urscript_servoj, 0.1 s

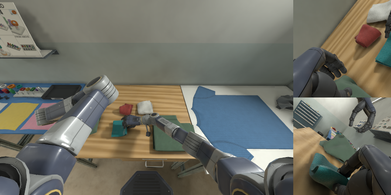R joints -4 37 -58 30 132 -53 -119, 454 161 165, 0 62 -79, 1 79 62, 5, tips 16 27 123, 21 47 125, 6 48 126, -12 47 122, -28 86 110. L joints -6 82 116 94 -43 -88 -127, 461 368 294, 8 -3 -100, -90 42 -9, 30, tips 14 -25 124, 21 -69 125, 4 -69 125, -13 -70 122, -28 -72 109. Torso joints 688. Base. Head 0 49. Camera 113 1 887, 66 0 -75, 0 -100 0
servoj([-0.0707, 0.6501, -1.0149, 0.5287, 2.3100, -0.9220, -2.0743]) # right
rq_move(241) # right
set_thumb([0.016, 0.027, 0.123]) # right
set_index([0.021, 0.047, 0.125]) # right
set_middle([0.006, 0.048, 0.126]) # right
set_ring([-0.012, 0.047, 0.122]) # right
set_little([-0.028, 0.086, 0.110]) # right
servoj([-0.0988, 1.4340, 2.0262, 1.6375, -0.7448, -1.5281, -2.2099]) # left
rq_move(177) # left
set_thumb([0.014, -0.025, 0.124]) # left
set_index([0.021, -0.069, 0.125]) # left
set_middle([0.004, -0.069, 0.125]) # left
set_ring([-0.013, -0.070, 0.122]) # left
set_little([-0.028, -0.072, 0.109]) # left
set_torso([0.688])
set_base([0.000, 0.000, 0.0000])
set_head([0.0017, 0.8517])

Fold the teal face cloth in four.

servoj([-0.0464, 0.6390, -1.0142, 0.5265, 2.2971, -0.9422, -2.0848]) # right
rq_move(255) # right
set_thumb([0.018, 0.058, 0.112]) # right
set_index([0.018, 0.029, 0.115]) # right
set_middle([0.005, 0.037, 0.120]) # right
rq_move(176) # left
set_thumb([0.015, -0.024, 0.124]) # left
set_base([0.000, 0.000, -0.0002])
set_head([0.0006, 0.8517])
